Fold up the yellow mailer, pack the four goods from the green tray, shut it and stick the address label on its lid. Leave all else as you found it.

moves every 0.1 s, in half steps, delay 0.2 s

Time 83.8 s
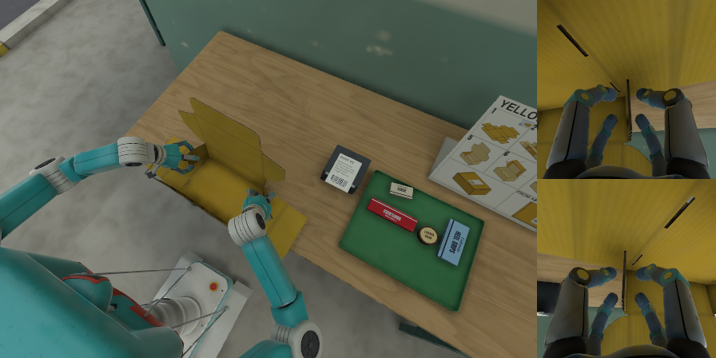C568 R486695309509583555441460570038t500474623i525500622m500525623r474500623e509677218 L424697347544584532410539521039t500526623i526500623m500473623r474500623e333674322

R495456473495502503500 L481454484495498503500
R495458473493506505500 L481458484493494505500
R495464473488508508500 L479464484489492506500
R493468472484512511500e509476518 L479468482482488509500
R493470474481516515500e512466521 L481470480477482512500e516474515
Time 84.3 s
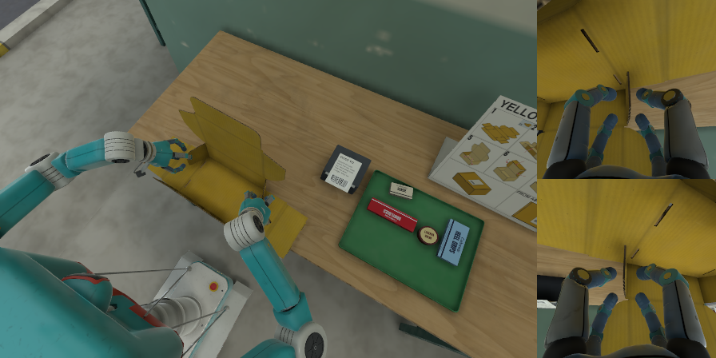C568 R485686303508585552443461572039t500474623i526500623m500526623r474500623e511673219 L420688344541586529409537518038t500526623i526500623m500474623r474500623e332670325

R493474474477518516500e515460519 L481472480477480514500e513462519
R493474472477520516500e515458517 L481474484477480514500e509458520
R493474472477520516500e516460515 L481474482475480512500e507460518
R493476472477520516500e514462513 L479474480475480512500e503460517
R488482465479520512500e515462505 L474482475479480512500e495460515
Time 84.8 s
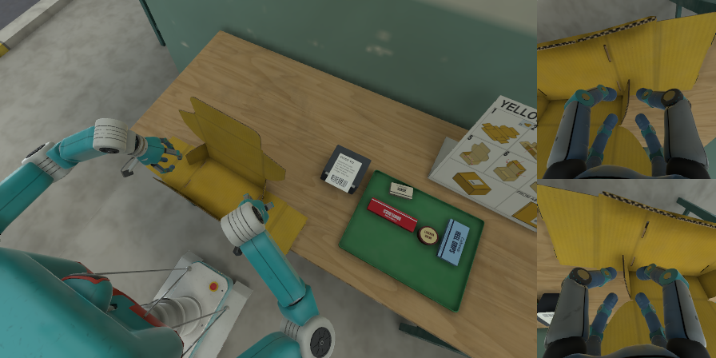C568 R483678295503594535460469586039t500474623i526500623m500526623r474500623e515664224 L414681339527595517404528497038t500526623i526500623m500474623r474500623e335662329

R480496454483520505500e520462493 L468494466487482514500e485462514
R472512440487520495500e523462486 L460508450497484516500e475462512
R466526429488520488500e523458484 L451522436507484516500e469458513
R471524438492514486500e516466491 L457524445510488512500e476466510
R485510469497506493500e507484495 L476512473e489484504
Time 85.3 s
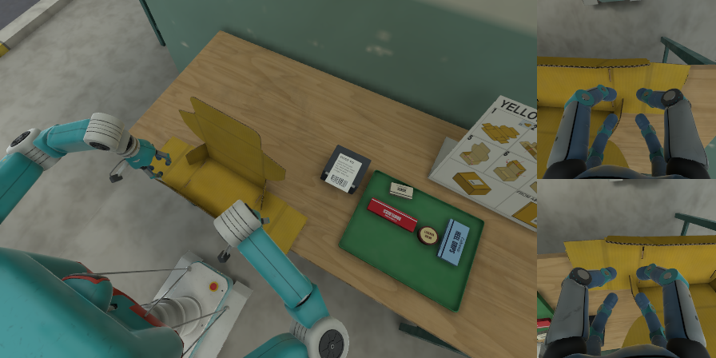C568 R479677284502598518480483596039t500474623i526500623m500526623r474500623e520654224 L406679330513599507404514477038t500526623i526500623m500474623r474500623e332651333

hold
R500498500
hold
R500514500e503498494 L502512500502502500500e500498500
R504542503502500498500e508492487 L507540507504504499500e494494499
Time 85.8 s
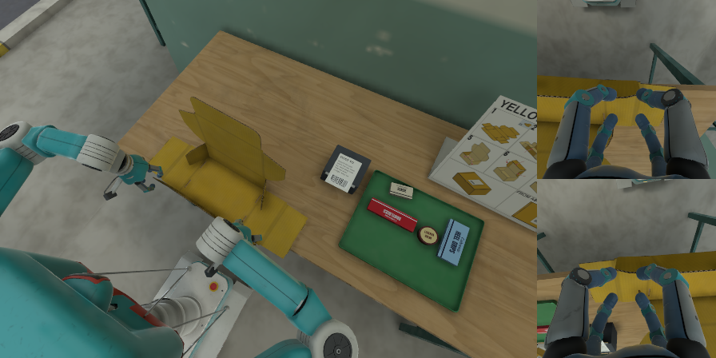C568 R476681276509599514485487598039t500474623i526500623m500526623r474500623e522649222 L400682323507599512405510472038t500526623i526500623m500474623r474500623e328647334

R505552505503500496500e511486486 L508552510
R505540505e506492491 L505542507
R503530505e503504492 L501532504500502500500
R504528503 L502528502
R502522502 L502522502
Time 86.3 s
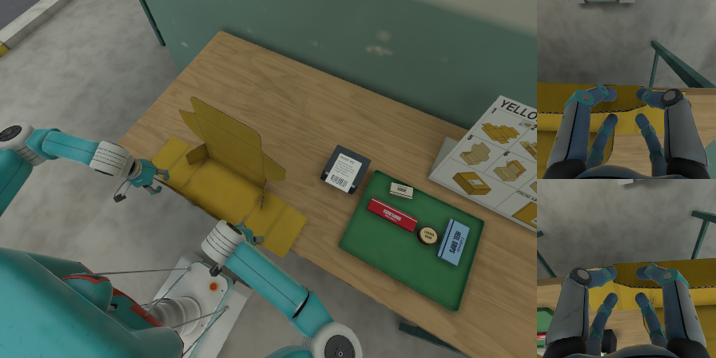C568 R477690277510598515485486598039t500474623i526500623m500526623r474500623e523647220 L402692325507599514404511474038t500526623i526500623m500474623r474500623e328648334

hold
hold
hold
hold
hold
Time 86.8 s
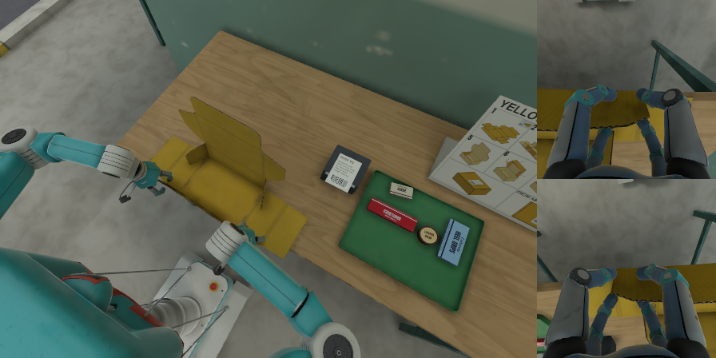C568 R477695278510598515485486598039t500474623i526500623m500526623r474500623e523649219 L402696326507599514404511475038t500526623i526500623m500474623r474500623e327651333

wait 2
Rt500504500i495500500m500494500r504500501 L500496498t500495500i495500500m500506500r506500500
hold
Rt500504500i495500500 Lt500495500i495500500m500506500r506500500
Rt500504500i495500500m500494500r506500500 L498498498t500495500i495500500m500506500r506500500
Rt500504500i495500500m500494499r506500499 Lt500495500i495500500m500506500r506500500
Rt500504500i495500500m500494499r506500499 Lt500495500i495500500m500506500r506500500
Rt500504500i495500500m500494500r506500500 Lt500495500i495500500m500506500r506500500
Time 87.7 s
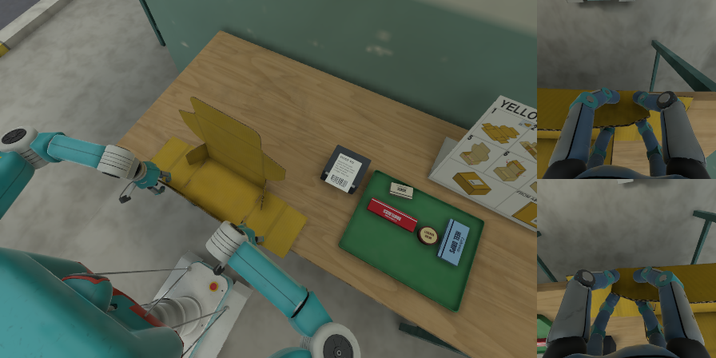C568 R477695278510598515485486598026t500480623i520500623m500519624r479500624e523649219 L402696326507599514404511475025t500519623i520500623m500481624r481500624e327651333

Rt500504500i495500500m500495500r505500500 Lt500495500i495500500m500506500r506500500
Rt500504500i495500500m500495500r505500500 Lt500495500i494500500m500506500r506500500
Rt500504500i494500500m500494500r505500500 Lt500495500i494500500m500507499r507500499
Rt500504500i494500500m500495500r505500500 Lt500495500i494500500m500507499r507500499
Rt500505500i494500500m500494500r505500500 Lt500500499i494500499m500507499r507500499
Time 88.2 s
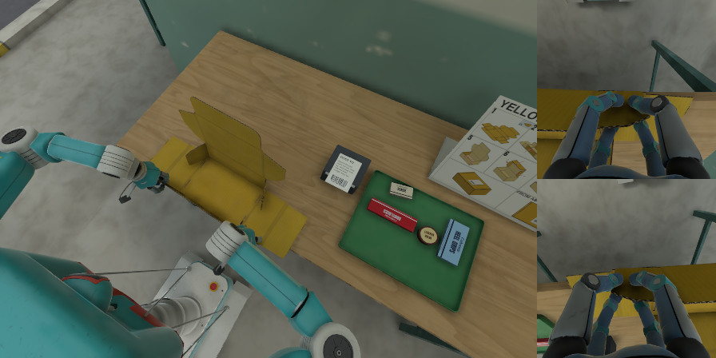C568 R477695278510598515485486598013t500486623i513500623m500512623r487500623e523649219 L402696326507599514404511475009t500512623i513500624m500489624r489500624e327651333

Rt500505500i499500499m500499499r506500499 Lt500497498i495500497m500505497r505500497
Rt500505500r502500500 Lt500492495i488500493m500512492r512500492
Rt500503498i492500496m500493496r506500497 Lt500486493i482500488m500518487r518500487
Rt500507495i484500492m500484492r513500492 Lt500486492i480500487m500520486r520500486
Rt500511492i478500487m500478487r520500487 Li481500488m500519488r519500488
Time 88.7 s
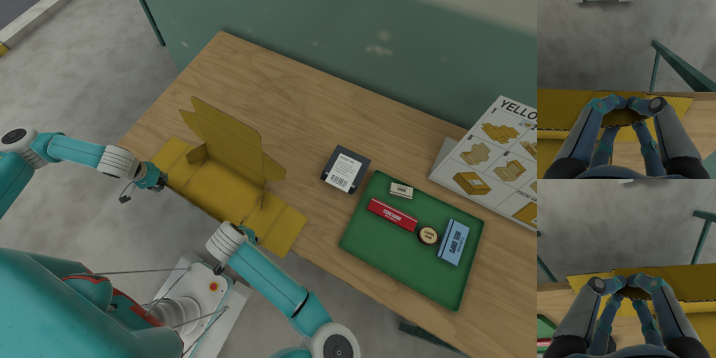C568 R477695278510598515485486598006t500491624i511500624m500510624r490500624e523649219 L402696326507599514404511475004t500509623i509500623m500492623r492500623e327651333

Rt500512492i479500487m500479487r520500487 Lm500519488
R502498502500492500500 L502496500502508500500
R505496507498476498500 L505494507501522504500
R508494512497468495500 L508494510501530506500
R508494514495464495500 L510494510501534506500
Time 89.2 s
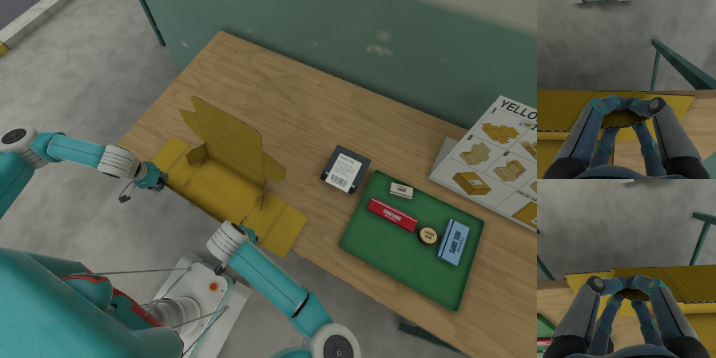C568 R477695278510598515480487597002t500492622i508500623m500507623r492500623e523649219 L402696326508599514403510479002t500508622i508500623m500493623r493500623e327651333

R506494513495464495500 L510494510501534504500
R505494515495464495500 L511494508501534504500
R503494515497464495500 L511494506501534506500
R503494515497464495500 L513494506501534506500
R501494514497464495500 L515494505501534504500
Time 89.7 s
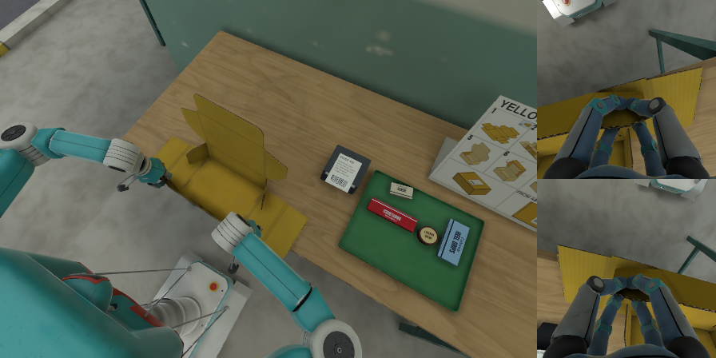C568 R480694282509599514449493585002t500492622i508500623m500507623r493500623e523646221 L405696329506599513401505511002t500508622i508500623m500493623r493500623e330648334

R499494516495464495500 L513494505501534504500
R497496516495464495500 L514494503501534504500
R497496516496464497500 L516496503501536504500
R495496515496464497500 L516496501501536504500
R495496515497464495500 L516496499501534506500
